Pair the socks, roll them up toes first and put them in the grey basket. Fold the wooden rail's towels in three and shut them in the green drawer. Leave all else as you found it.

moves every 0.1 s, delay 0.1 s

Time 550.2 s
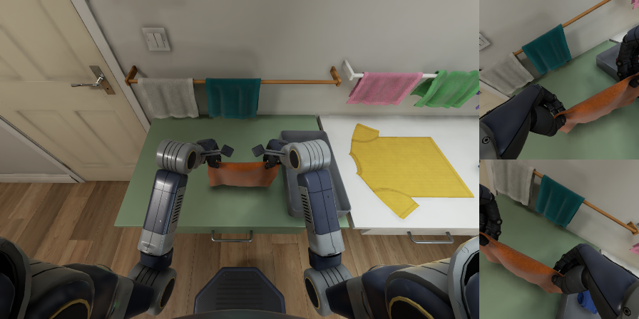C556 R527636335479598500500500600001t516539624i522555626m504555625r488559620l472551609e555632248 L484636335521598501501500400001t515461623i522445625m504445624r488442620l473448608e454632248 E500555

R500504495 L500504494499500500500
R499506492 L500506492
R499507490 L500507490499500500500
R500509488499500500500 L500509488
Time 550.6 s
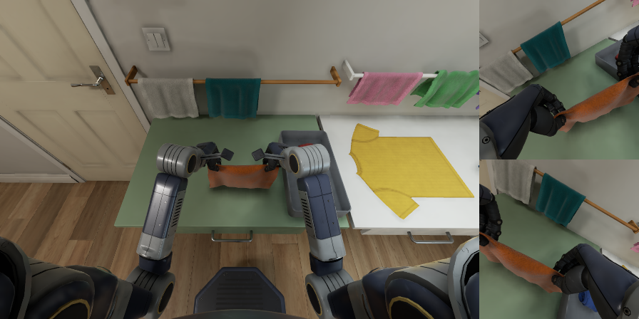C556 R527638333479598500500500600001t516539624i522555626m504555625r488559620l472551609e556632245 L484638332521598500501499400000t515461623i522445625m504445624r488442620l473448608e453632246 E500555

R500510488 L500510487499500500500
R500510488499500500500 L500510488
R500509488 L499510488499500500500
R500509488499500500500 L499510488499500500500
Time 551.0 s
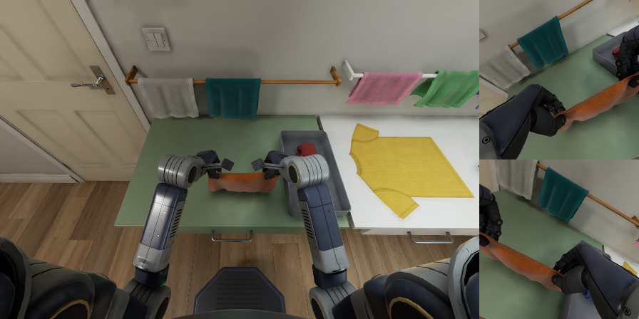C556 R527643328479598498500502600001t516539624i522555626m504555625r488559620l472551609e557632239 L484642327521598498501498400000t515461623i522445625m504445624r488442620l473448608e452632239 E500555

R500510487 L500509488499500500500
R500510487499500500500 L500509487498500500500
R499509488 L500510487
R499510488499499500500 L500510488499500500500
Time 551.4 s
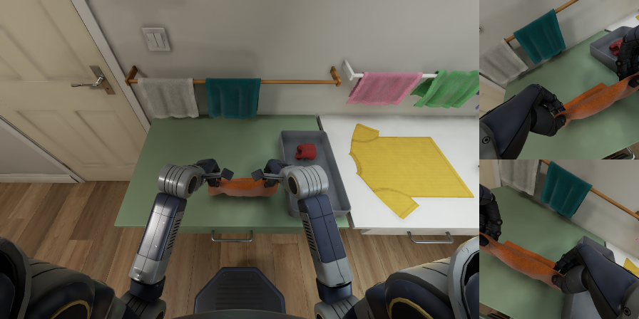C556 R527647322479598497500503600001t516539624i522555626m504555625r488559620l472551609e559632233 L484647322521598496501496400000t515461623i522445625m504445624r488442620l473448608e451632233 E500555

R500510487498499500500 L500510488
R500509487 L500509487499500500500
R500509488499500500500 L500509487498500500500
R500510488499500500500 L500509487498500500500
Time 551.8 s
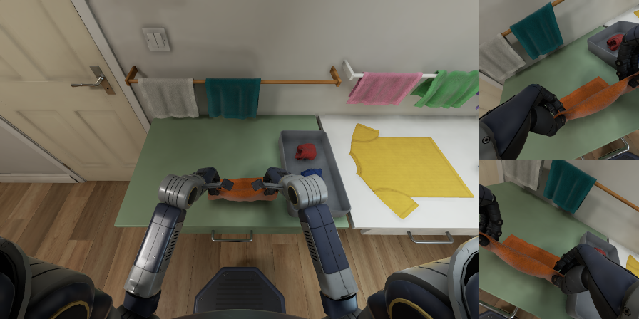C556 R527651317479598495499505600001t516539624i522555626m504555625r488559620l472551609e560631226 L484651317521598494501494400000t515461623i522445625m504445624r488442620l473448608e449632227 E500555

R500510488498500500500 L500510487
R500509488 L500509488499501500500
R500508488499500500500 L500508490499501500500
R500506491 L500506491499500500500
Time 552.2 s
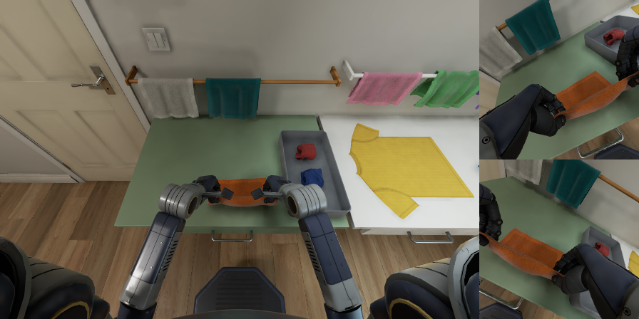C556 R527656312479598492499508600001t516539624i522555626m504555625r488559620l472551609e561630221 L484656312521598492500492400000t515461623i522445625m504445624r488442620l473448608e448630221 E500555

R500504494499500500500 L500504493
R500502496 L500502496499500500500
hold
hold
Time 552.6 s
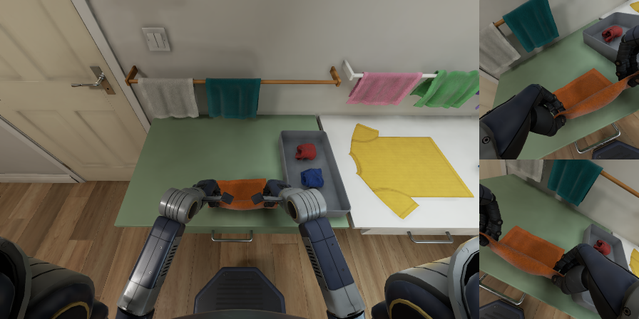C556 R527658310479597491499509600001t516539624i522555626m504555625r488559620l472551609e562629218 L485657310521597491500491400000t515461623i522445625m504445624r488442620l473448608e447630219 E500555

hold
hold
hold
L500500499
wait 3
R499500502499500500500 L500500502
R499500504 L499501504499500500500
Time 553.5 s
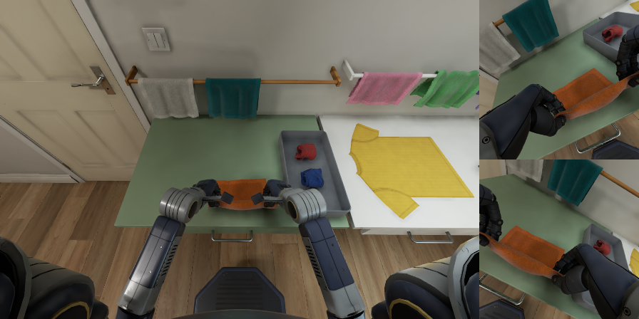C556 R527658310479597491499509600001t516539624i522555626m504555625r488559620l472551609e562629218 L485658310521597491500491400000t515461623i522445625m504445624r488442620l473448608e447630219 E500555

R500501507497500500500 L499502507497499500500
R500502509496500500500 L499502509496499500500
R499503511496500500500 L499502510496500500500
R499503511496500500500 L499502511496500500500
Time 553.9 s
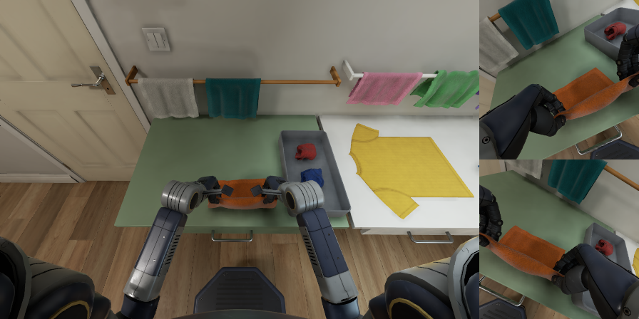C556 R526659315479597486499514599001t516539624i522555626m504555625r488559620l472551609e560631226 L484659314521597486501485401000t515461623i522446625m504445624r488442620l473448608e449631226 E500555

R499502511496500500500 L499503511496499500500
R499502511496500500500 L498503510496499500500
R499503511496500500500 L498503510497499500500
R499503511496499500500 L499502510497500500500
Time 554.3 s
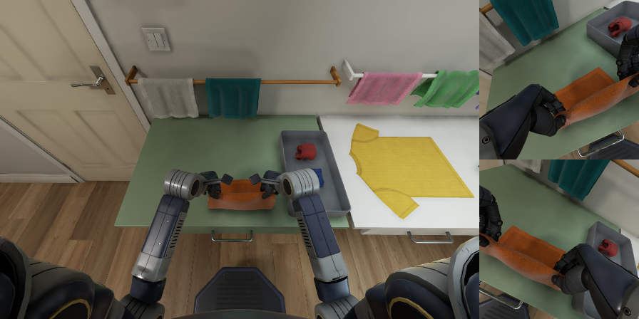C556 R526660319479596480499520598001t516539624i522555626m504555625r488559620l472551609e559632232 L483660318521596481502480402000t515461623i522446625m504445624r488442620l473448608e450632231 E500555

R499503511497499500500 L499502511496500500500
R499503511497500500500 L499503511496499500500
R499503511496500500500 L499503510497499500500
R499503510496500500500 L499503509497500500500
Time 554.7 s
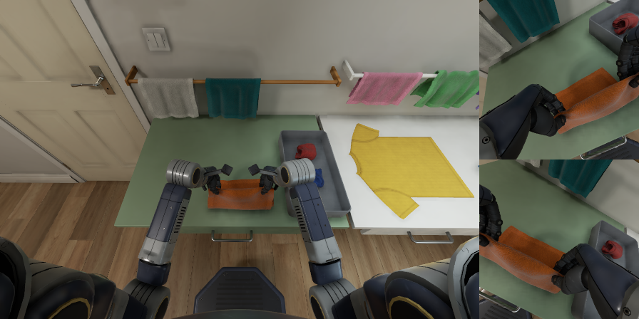C556 R525662325479594474498527596001t516539624i522555626m504555625r488559620l472551609e557632242 L483662324521594475503474404000t515461623i522446625m504445624r488442620l473448608e452632240 E500555

R499504510497499500500 L499504509496500500500
R498504510497499500500 L498504510496499500500
R498504509497500500500 L498505509497499500500
R499505509497500500500 L499506509497500500500
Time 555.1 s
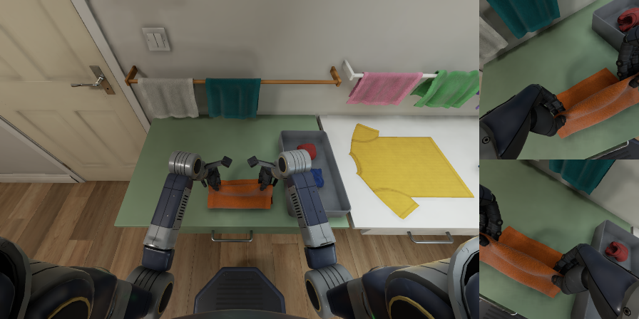C556 R524663329480593469497531595001t516539624i522555626m504555625r488559620l472551609e556632247 L482663328522593470503469405000t515461623i522446625m504445624r488442620l473448608e453632245 E500555

R500507509497500500500 L499506509497500500500
R499507509497500500500 L499507508497500500500
R499507509497500500500 L499507508497500500500
R499507509497499500500 L499507508498499500500
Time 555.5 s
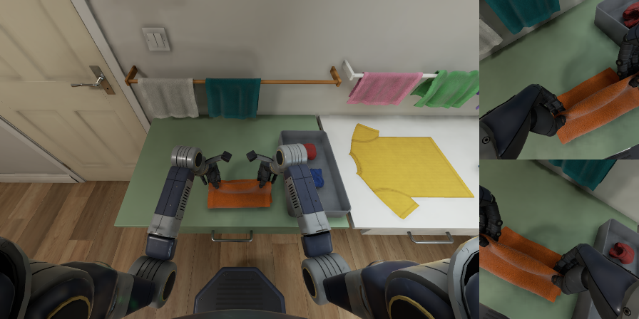C556 R524667333480591464497536593001t516539624i522555626m504555625r488559620l472551609e554631254 L482667332522591465503463407000t515461623i522446625m504445624r488442620l473448608e454631252 E500555

R499507509497499500500 L499508508497499500500
R499507508497500499500 L499508508497500500500
R500508508497500499500 L499507507497500500500
R499508508498500500500 L499507507497499500500
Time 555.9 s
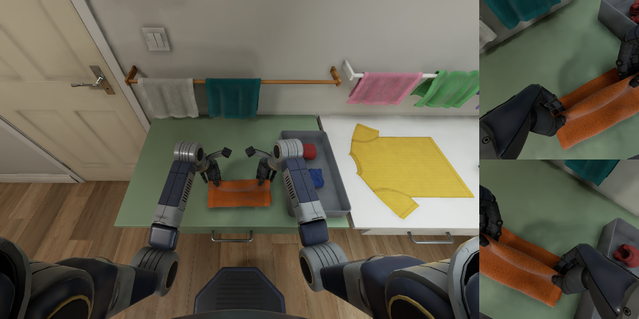C556 R524671337481589459497541591001t516539624i522555626m504555625r488559620l472551609e553629260 L481671336522589461504459409000t515461623i522446625m504445624r488442620l473448608e455630257 E500555

R499508507498500500500 L499508507498499500500
R499508507498500500500 L499508507498500500500
R500508507498500500500 L499509507497500500500
R500509507497500500500 L500509507497500500500
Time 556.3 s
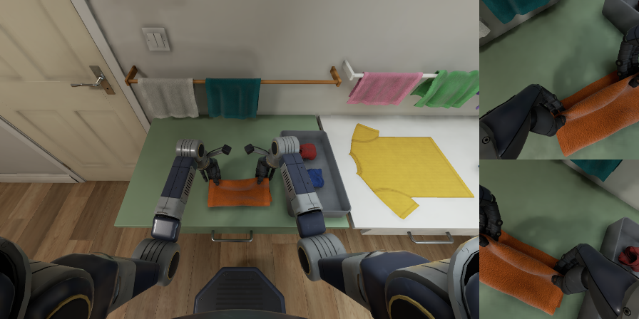C556 R523675341481588456496545589001t516539624i522555626m504555625r488559620l472551609e553627264 L481675339523587457504455411000t515461623i522446625m504445624r488442620l473448608e455628261 E500555

R499509507497500500500 L500509506498500500500
R499509506498500500500 L499509506498499500500
R499508506498499500500t502522491 L499509506498499500500
R500509506 L499509505
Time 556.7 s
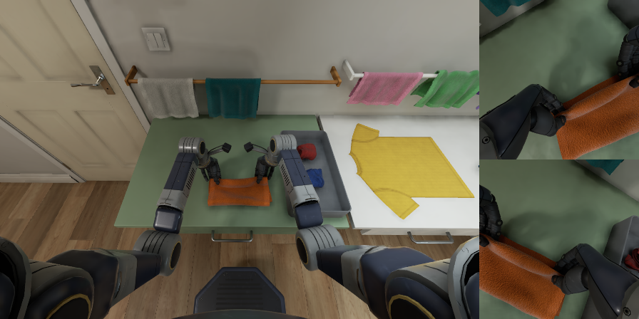C556 R523678343481586452496548588001t516539624i522555626m504555625r488559620l472551609e552626268 L481678342523586454505452412000t515461623i522446625m504445624r488442620l473448608e456627264 E500555

R500509505 L500508505499500500500
R500508504499500500500i498487495 L500507504
R499506503 L500506503
R500504502 L499505502
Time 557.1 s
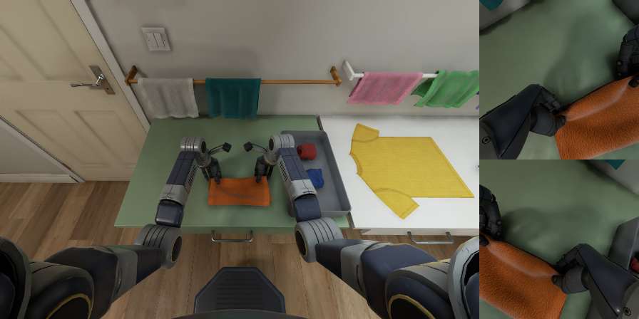C556 R523683346481585450496550587001t516539624i521555626m504555625r488559620l472551609e551624272 L481683344523585453505450413000t515461623i522446625m504445624r488442620l473448608e456625268 E500555

Rl500499500 L499502500500500500500
R500500500 L500500499
hold
hold
R500499499502500500500l500501500 L500500499502500500500
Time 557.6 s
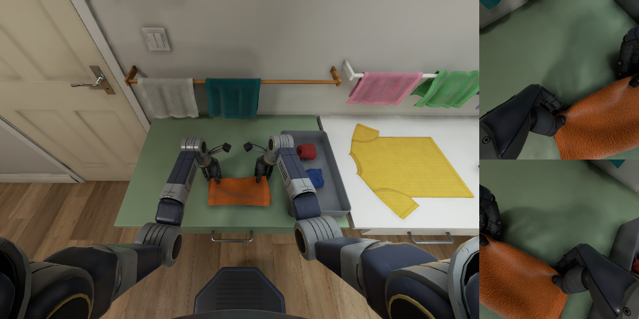C556 R523683347481585450496550587001t516539624i521555626m504555625r488559620l472550609e551624273 L481683345523585453505450413000t515461623i522446625m504445624r488442620l473448608e456625269 E500555

R500499498504500500500 L500499499504500500500l500499500
R499499498507500500500t501517493i500490496m501496498l500502500 L500499499507500500500t502486495i498508497m500503499l500498501
R499499498509500500500t500505498i500497498m500500499r500500501l499505500 L500499499509500500500t501496499i499501499m499500500r500500501l499494501
R500499498510500500500t499498500i500502499m500503500l500507500 L500499498510500500500t500503501i499497500m500497501r500499501l499493500
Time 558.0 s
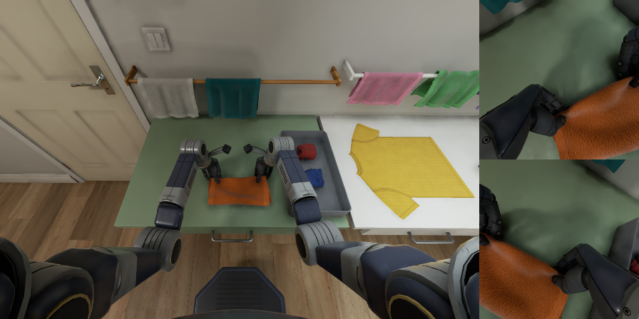C556 R523683347481589457496542590001t516539624i521556626m504555625r488559620l472551609e552626267 L480683345523588459505457410001t515461623i521445625m504445624r488442620l473447609e456627264 E500555

R500499499511500501500t499495500i499503499m500504500r500501501l500509500 L500499499511500501500t500505501i500496500m500496501r500498501l499492500
R500499500511500501500t499495500i500503499m500503500 L500499499511500501500t500506501i500497500m500496501l500495500
R500499499510500500500t499494500i500504500m500504500r500503500l500506500 L500500500510500500500t500507501i500495500m500496500r500496500l500495500
R499500499509500500500t500496500l500504500 L500500500509500500500t500504501i500497500
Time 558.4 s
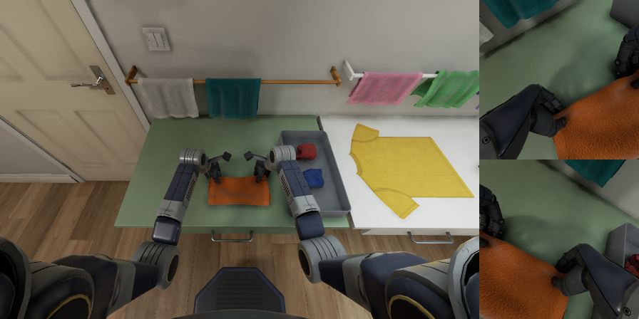C556 R523683347481594472495528596010t515534624i521559625m504560625r488560622l472561609e553629260 L480683345522594474505472404010t515466624i521441625m504440626r488441622l472438609e455630256 E500555

R499500500508500500500t500496500i500504501m500504500r500505500l500505500 L500500500508500500500t500504500i500496500m500496500r500496500l500496500
R500500500507500500500 L500500500507500500500l500497500
R500499500507500501500t500496500i500504500m500504500r500505500l500505500 L499500500507500500500t500503499i500497500m500497500r500497500l500496500
R500500500506500501500i500503500 L500499501506500500500t500503500i500497500m500497500r500496500l500497500
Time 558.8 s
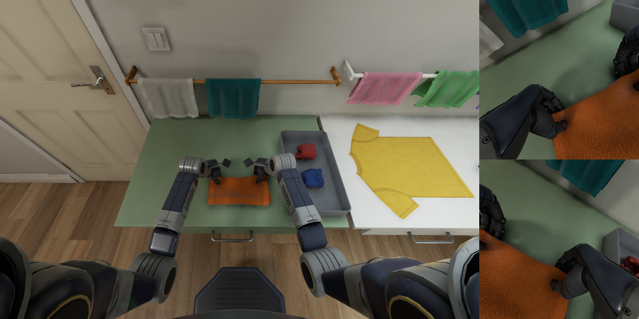C556 R522683348480596482495517598018t515530624i521563625m504563625r488564622l472566609e554630256 L480684346522596484505483402018t515470624i521436625m504437625r488437621l472434609e454631252 E500555

R500500501506500500500t500496500i500504500m500504500r500504500l500504500 L500500501506500501500t500504500i500496500m500496500r500496500l500496500
R500500501506500500500t501497500i500504500m500504500l500503500 L500500501506500501500t500505500i500496500m500496500r500496500l500496500
R500500501505500500500t500496500i500504500m500504500r500503500l500504500 L500500500505500500500t500505500i500496500m500496500r500496500l500496500
R500500501504500500500t500495500i500504500m500504500r500503500l500504500 L500500501504500500500t500506500i500496500m500496500r500496500l500496500
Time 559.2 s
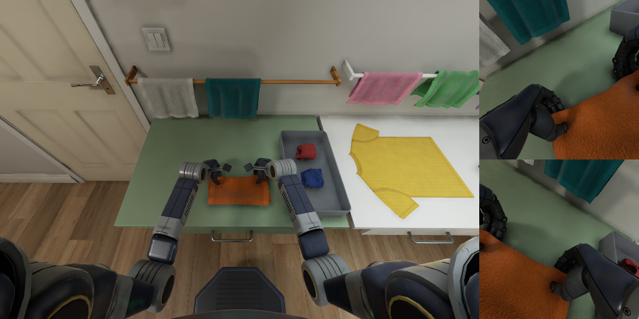C556 R522683349480598492495507600028t515525624i521569625m504569625r488569622l472571609e555631251 L480684348521598494505493400029t515475624i521432625m504432625r488431621l473429609e453632247 E500555

R500500502503500500500t500494500i500504500m500504500r500504500l500504500 L500500502503500500500t500507500i500496500m500496500r500496500l500496500
R500500502503500500500t500494500i500504500m500504500r500504500l500504500 L500500502503500500500t500507500i500496500m500496500r500496500l500496500
R500499502t500493500i500504500m500504500r500504500l500504500 L499500502t500507500i500496500m500496500r500496500l500496500
R500499501502500500500t500494500i500503500m500503500r500504500l500503500 L499499501502500500500t500506500i500497500m500496500r500496500l500497500
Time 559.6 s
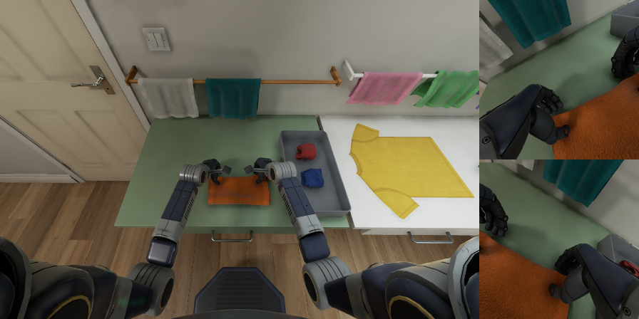C556 R522684351480598497495502600039t515519624i521574625m504574625r488574622l472576609e555631251 L480684349521598499505498400040t515482624i521427625m504427625r488426622l473424609e453632247 E500555

R500498500504500500500 L500497500504500500500l500498500
R500491499505500500500 L500492498505500500500m500499500
R500485498506500501500t500500501r500498500l500498500 L500485497506500500500t499500500r500501500l500501500
R500482498507500501500t500507500i500497500m500499500r500494500l500494500 L500482498507500500500t500493500i500502500m500502500r500506500l500506500
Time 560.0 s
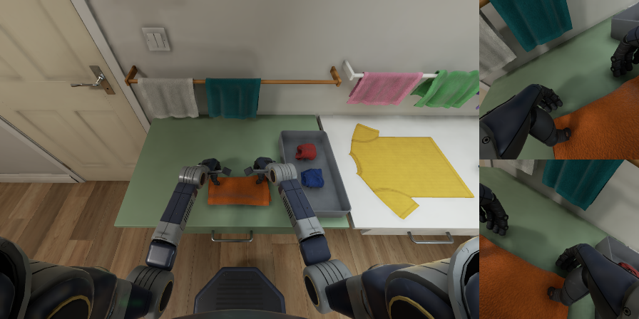C556 R522682351480598501495498600046t515514624i521576625m504576625r488577622l472578609e555632249 L480682349521598503505502400047t515487624i521424625m504424625r488423622l473422609e453632245 E500555

R500482498507500500500t500504500i500499500r500499500l500499500 L501483498507500501500t500495500i500501500r500502500l500501500
R499483498506500500500t500505500i500498500m500498500r500495500l500496500 L501483499506500501500t500495500i500502500r500505500l500504500
R500484498506500500500t501508499i500495499m500497500r500499500l500501500 L500483499506500500500t501490499i500506499m500504499r500504500l500504500
R500484499506500500500t500502500i500498500m500499500r500501500l500501500 L500483499506500500500t500498500i500501500m500501500r500499500l500499500
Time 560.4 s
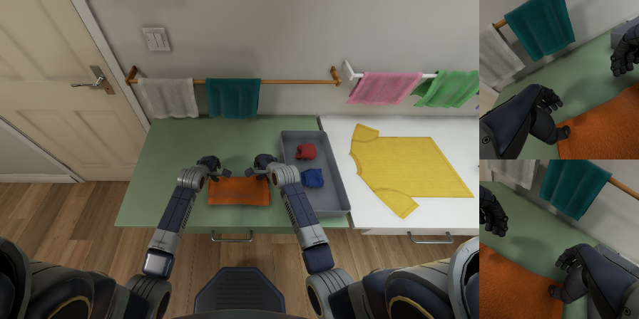C556 R522674351479597511495487599040t515519624i521574625m504575625r488573622l472575609e556632244 L480675349520597513505512401041t515482624i521426625m504426625r488427622l473425609e452632241 E500555

R500484499506500501500t500506499i500497500m500498500r500502500l500502500 L500484499506500500500t500494500i500503500m500503500r500497500l500498500
R500485499505500501500t499497500i500502500m501500500 L501485499506500500500t499503501i500498501m500499501l500497500
R500486499505500500500t500498500i500501500m500499500 L500486499505500500500m500500501r499500500
R500488499504500500500 L500489499504500500500t500503500i500499500m500499500
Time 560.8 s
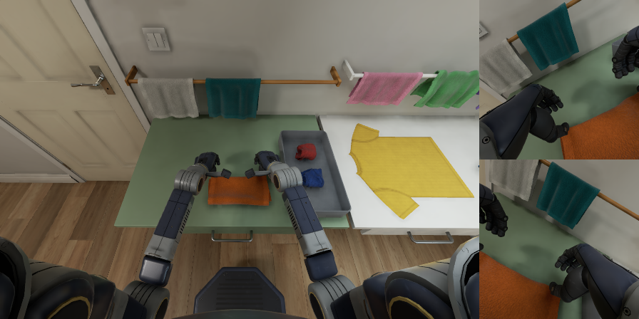C556 R522667352478595521495478597034t515523624i521572625m504573625r488573622l472576609e557632240 L480667350520595523505522403034t515477624i521428625m504428626r488426622l473425609e452632237 E500555

R500492499503500500500l500499500 L500492499503500500500r500501500
R501496499 L500495499
hold
hold
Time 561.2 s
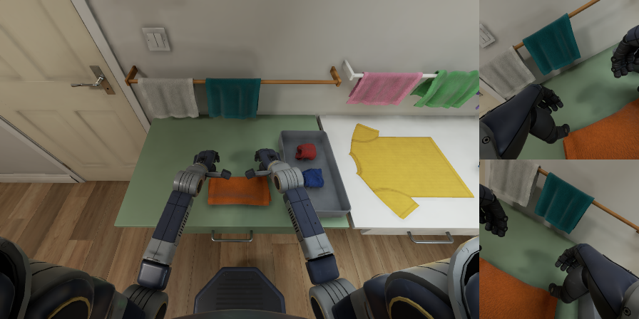C556 R522664352478595524495474597036t515522624i521572625m504572625r488573622l472575609e557632240 L480664350520595526505525403036t515479624i521428625m504427625r487427622l473425609e452632236 E500555

hold
B503501500
B513504500
B527507500
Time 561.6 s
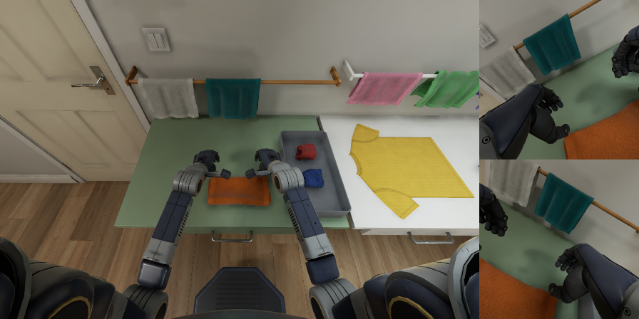C556 R522664352478595524495474597036t515522624i521572625m504572625r488573622l472575609e557632240 L480664350520595526505526403036t515479624i521428625m504427625r488427622l473425609e451632236 E500555

B538510499
B545513499
B547514499
B543512500
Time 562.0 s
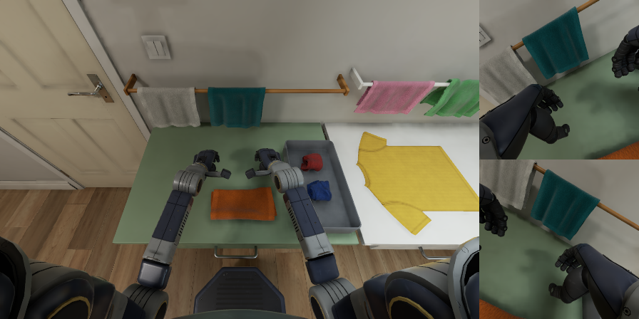C556 R522664352478595524495474597036t515522624i521572625m504572625r488573622l472575609e558632237 L480664350520595526505525403036t515479624i521428625m504427625r488427622l473425609e452632233 E500555

B534509500
B522506500
B509502499
R501498496
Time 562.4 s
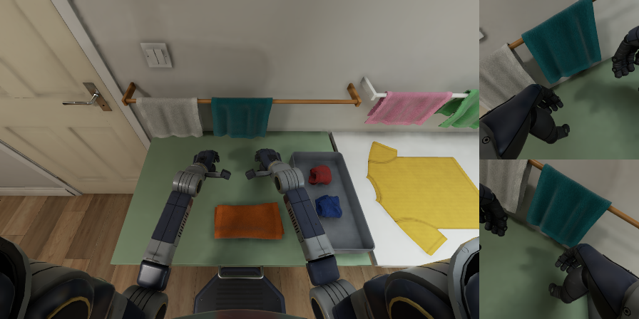C556 R523664350478595524495475597036t515522624i521572625m504572625r488573622l472575609e558632237 L480664349520595526505525403036t515479624i521428625m504427625r488427622l473425609e452632233 E500555

hold
L501500500
hold
hold
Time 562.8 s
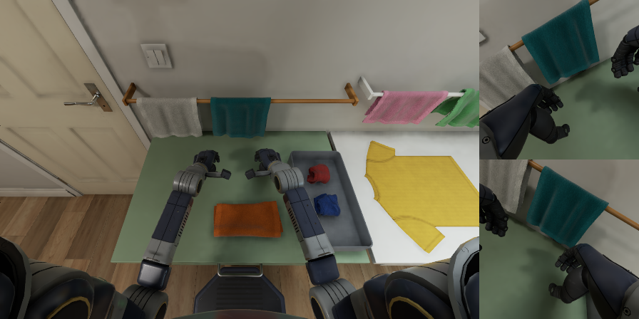C556 R522664352478595524495474597036t515522624i521572625m504572625r488573622l472575609e557632240 L480664350520595526505525403036t515479624i521428625m504427625r488427622l473425609e451632237 E500555

hold
hold
hold
hold
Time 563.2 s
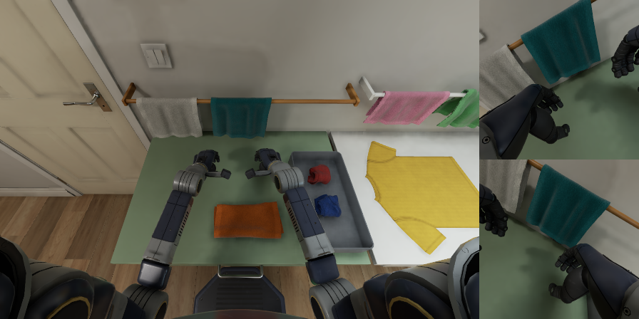C556 R522664352478595524495475597036t515522624i521572625m504572625r488573622l472575609e557632239 L480664350520595526505525403036t515479624i521428625m504427625r488427622l473425609e452632236 E500555

R501494501501500500500r500499500 L500494502501500500500t500499500l500501500
R501488505502500500500t500499500l500499500 L501488505502500500500r500501500
R502482507504501500500t500504500i500498500m500499500 L501481507504500500500t500495500i500502500m500502500
R502477508505501500500t500502500m500498500r500498500l500498500 L502477509505501500500t500498500r500501500l500502500
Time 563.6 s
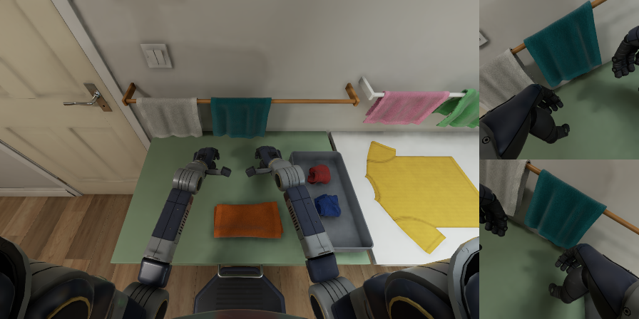C556 R523659354478594527496471596035t515522624i521572625m504572625r488572622l472574609e557632240 L480659352520594529505528404035t515477624i521428625m504427625r488428622l473425609e452632237 E500555

R502474510505500500500t500505500i500498500l500499500 L502474511505501500500t500495500i500503500r500501500
R502473512506500500500t500500501r500498500l500498500 L502473513506501500500t499500500i500501500m500502500r500502500l500502500
R502472513506501501500t500503500i500498500m500499500l500499500 L502473514506501500500t500497500i500502500
R502473513506501500500t499500500m500498500r500499500l500498500 L502473514506500500500t500501500i500499500m500501500r500502500l500502500
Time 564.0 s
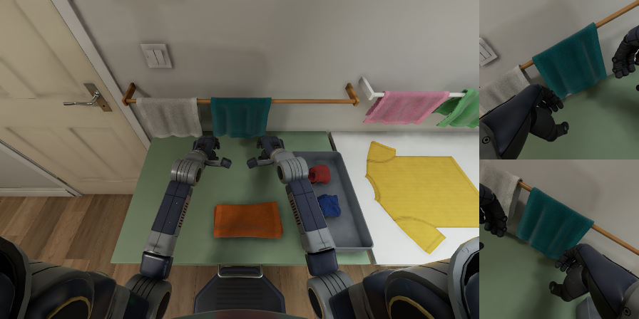C556 R524647360478591535497463593030t515525624i521570625m504570625r488570622l472572609e556632245 L481648359520591536503536407029t515474624i521431625m504430625r488430622l473427609e453632242 E500555

R502473514506501500500t500504499m500499500l500499500 L501473514506500500500i500501500m500501500r500501500
R502474514506501500500t499500500i500499500m500498500r500498500l500498500 L501474515506501500500t500501500r500501500l500502500
R501475514506500500500t500503500i500499500m500499500l500499500 L501474516506501501500t500495499i500503499r500501500
R501475515506500500500t500500501i500498500m500498500r500498500l500498500 L501475516506500501500t500498500i500502500m500502500r500502500l499502500
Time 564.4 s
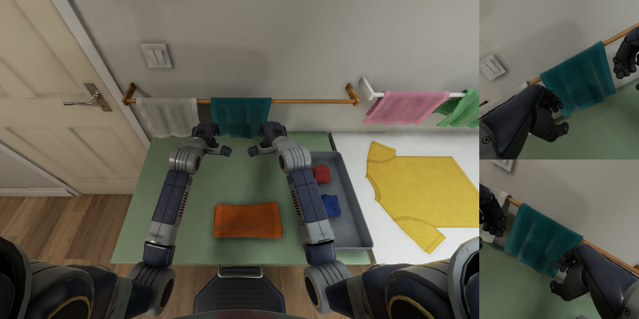C556 R524636367479588543497455589026t515527624i521568625m504568625r488569622l472571609e555631250 L482636366520588544502545411027t515474624i521432625m504431625r488431621l473429609e454631249 E500555

R501475516506501501500t501504500m500499500 L501475516506500500500t500496500
R501476516506501501500t500499500m500498500r500498500l500498500 L501476516506501500500t500500501m500503500r500502500l500502500
R501476516506501500500t500499500i500499500 L500476517506501500500t500497500i500501500m500501500
R501476517506501500500t500499500i500498500m500498500r500498500l500498500 L500476517506500500500t501492498i500504499m500503499r500502500l500502500
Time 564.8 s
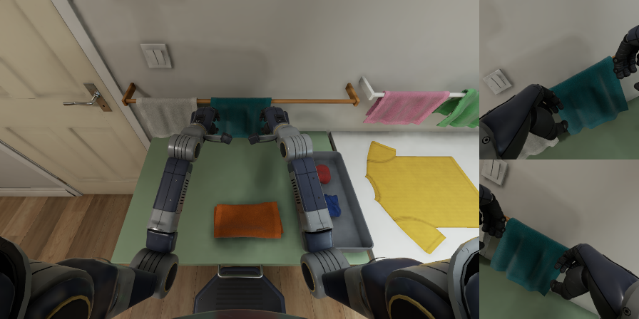C556 R525627373478584550499448586023t515528624i521567625m504566625r488567622l472569609e554630255 L482627373520584550501551414023t515471624i521433625m504433625r488433621l472431609e454630254 E500555

R500475517507500500500t500505499i500499500m500501500 L500475517507500500500t500499500i500501500m500501500
R500474517508500500500t500502500i500498500m500498500r500498500l500498500 L500474517508500500500t500496499i500502500m500502500r500502500l500502500
R500474518508500500500t500505499i500498500m500499500 L500474518508500500500t499503501i500498501m500499501
R500475519508500500500t500501500i500498500m500497500r500498500l500497500 L500475519508500500500t500496499i500502500m500501500r500502500l500502500
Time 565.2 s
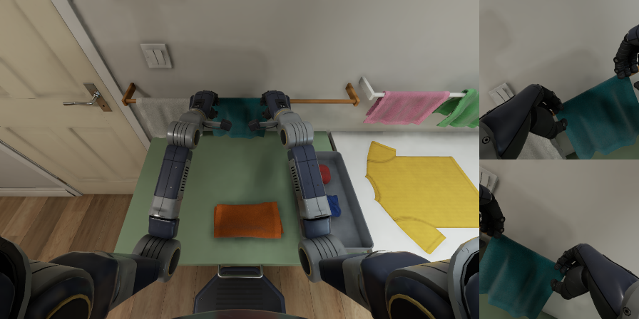C556 R525615382478578559499440580019t515530624i521565625m504565625r488565622l472567609e553628263 L482615381520578559501560420017t515467624i521435625m504435625r488435621l473433609e455628262 E500555

R500480520508500500500t500504499i500498500m500499500l500498500 L500479521508500500500t500502501m500503500r500502500l500502500
R500486522508500500500t501511497i500494498m500497499 L500486522508500500500t500497499i500503499m500502499
R500493524506500500500t500501500i500499500m500499500 L500494523506500500500t501491497i500506498m500503498
R500499525504500500500t501505498i500497499m500498499 L500499525504500500500t500499500i499500500m500501500
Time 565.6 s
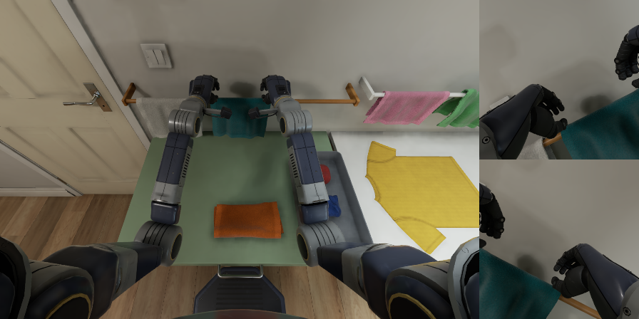C556 R525608392478571567499431572008t516538622i521560624m504563625r488563622l472565609e552625270 L482608392520571567501569427013t515466624i521437625m504437625r488437621l473435609e456625269 E500555

R500504525t500495502i500502501m500501501 L499503525503500500500t500497499i500501500m500501500
R500507524502500500500t500503500i500498500m500499500 L499507524t500494498i500503499m500502500
R500507519t500507498i500496499m500498499 L500508519502500499500t499506502i500499501m500500501
R500506513t499495501i500502500m500500501 L501506514m500499501
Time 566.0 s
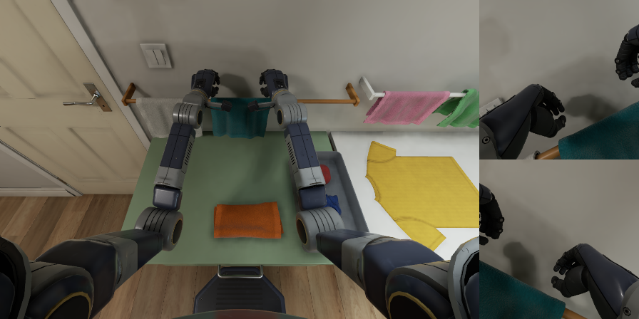C556 R524610404478569569499429570008t516537623i521560625m504562625r488563622l472565609e552621277 L482610403520569570501571430004t516459622i521441624m504439624r488437621l473435609e456621276 E500555

R500503506501501500500i500503501m500501501 L500503506
L500500500
hold
hold
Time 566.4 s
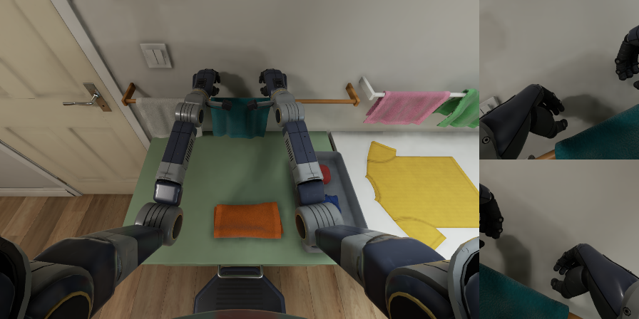C556 R524611406479568570499428569015t515532624i521562625m504562625r488563622l472565609e552619280 L482611406520568571501572431016t514469625i521438625m504438625r488437621l473435609e456619279 E500555

R500500499
R500501499 L500501499
R500502499 L501502499
R499502499 L501503499
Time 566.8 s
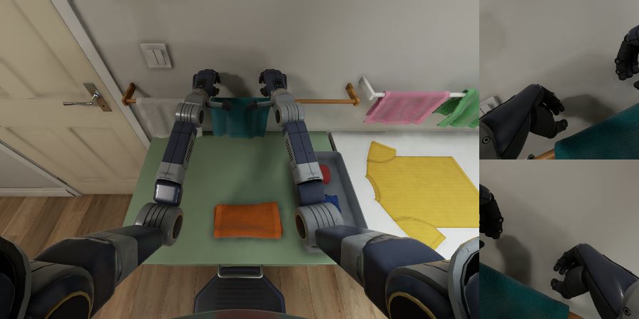C556 R524612407479568570499428569015t515531624i521562625m504562626r488563622l472565609e552619280 L482612406520568571501572431016t514469625i521438625m504438625r488437621l473435609e456619279 E500555

R499502498 L501502498
R499502498 L500502498
R500503499 L500502499
R500503499 L500503499
